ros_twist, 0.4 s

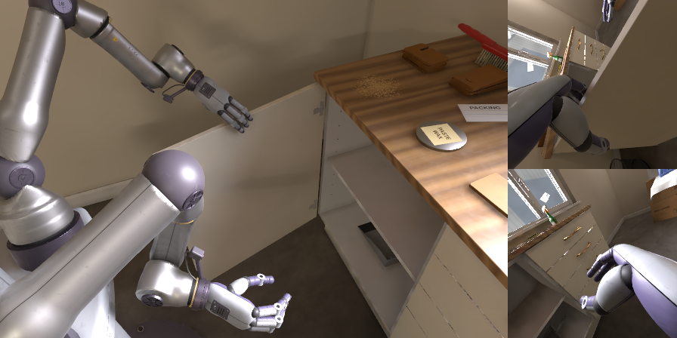R 479 -136 754, 88 22 -42, 24 -97 -1, 40, tips 17 24 137, 25 79 138, 6 80 137, -14 81 134. L 548 375 842, 50 8 -86, -32 94 -10, 80, tips 17 -3 136, 27 -99 138, 5 -100 138, -16 -101 134. Camera 371 -476 1479, 18 69 -70, 94 -33 -8

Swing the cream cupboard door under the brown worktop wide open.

right_twist: {linear: {x: 0.000, y: 0.000, z: 0.000}, angular: {x: 0.00, y: 0.00, z: 0.00}}
right_gripper: {position: 0.040}
right_thumb: {thumb_x: 0.000, thumb_y: 0.000, thumb_z: 0.000}
right_index: {index_x: 0.000, index_y: 0.000, index_z: 0.000}
right_middle: {middle_x: 0.000, middle_y: 0.000, middle_z: 0.000}
right_ring: {ring_x: 0.000, ring_y: 0.000, ring_z: 0.000}
left_twist: {linear: {x: -0.005, y: 0.173, z: 0.009}, angular: {x: 0.20, y: 0.04, z: -0.28}}
left_gripper: {position: 0.080}
left_thumb: {thumb_x: 0.000, thumb_y: 0.000, thumb_z: 0.000}
left_index: {index_x: 0.000, index_y: 0.000, index_z: 0.000}
left_middle: {middle_x: 0.000, middle_y: 0.000, middle_z: 0.000}
left_ring: {ring_x: 0.000, ring_y: 0.000, ring_z: 0.000}
